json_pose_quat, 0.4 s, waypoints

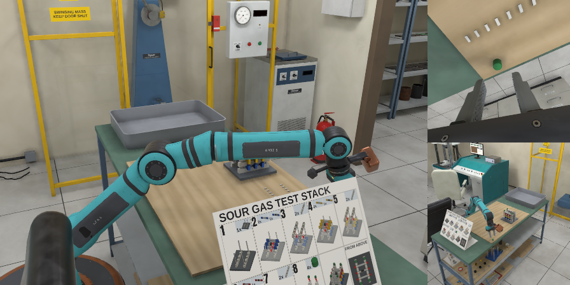R 1011 366 74, 22 14 -97, -55 83 0, 40. Base. Camera 1065 -829 758, -37 84 -39, 92 40 1
{"arm": {"position": [1.011, 0.366, 0.074], "rotation": [0.126, -0.287, 0.949, 0.038], "gripper": 0.040}, "base": [0.000, 0.000, 0.000]}

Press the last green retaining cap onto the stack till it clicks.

{"arm": {"position": [1.010, 0.365, 0.029], "rotation": [0.126, -0.283, 0.950, 0.037]}}
